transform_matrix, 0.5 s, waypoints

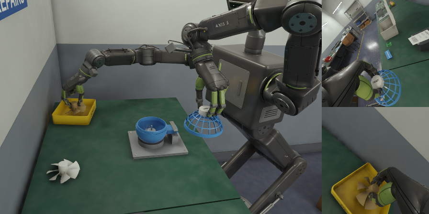R 611 -391 860, -1 0 -100, 99 -15 -1, 20, tips 16 28 125, 24 63 126, 5 63 125, -10 43 56, -22 42 51. L 312 138 1039, 0 0 -100, 11 -99 0, 33, tips 15 -23 124, 24 -71 126, 6 -71 125, -10 -43 56, -22 -42 51. Camera 755 671 1381, -43 -78 -45, -89 45 6
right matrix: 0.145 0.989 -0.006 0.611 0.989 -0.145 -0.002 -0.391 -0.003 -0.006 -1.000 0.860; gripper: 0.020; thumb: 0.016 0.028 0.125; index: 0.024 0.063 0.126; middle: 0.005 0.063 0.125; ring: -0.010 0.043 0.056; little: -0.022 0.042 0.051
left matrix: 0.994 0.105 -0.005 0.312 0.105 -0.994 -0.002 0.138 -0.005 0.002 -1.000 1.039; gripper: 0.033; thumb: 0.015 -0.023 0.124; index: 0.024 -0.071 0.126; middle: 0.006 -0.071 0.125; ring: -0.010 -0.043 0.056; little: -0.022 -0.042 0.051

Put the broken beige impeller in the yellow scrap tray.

right matrix: 0.146 0.989 -0.005 0.611 0.989 -0.146 -0.002 -0.391 -0.002 -0.005 -1.000 0.835; gripper: 0.006; thumb: 0.016 0.031 0.124; index: 0.024 0.062 0.125; middle: 0.006 0.062 0.125; ring: -0.011 0.042 0.056; little: -0.021 0.041 0.052
left matrix: 0.994 0.106 -0.005 0.312 0.106 -0.994 -0.003 0.138 -0.005 0.003 -1.000 1.039; gripper: 0.019; thumb: 0.016 -0.046 0.118; index: 0.022 -0.059 0.123; middle: 0.006 -0.060 0.122; ring: -0.010 -0.042 0.056
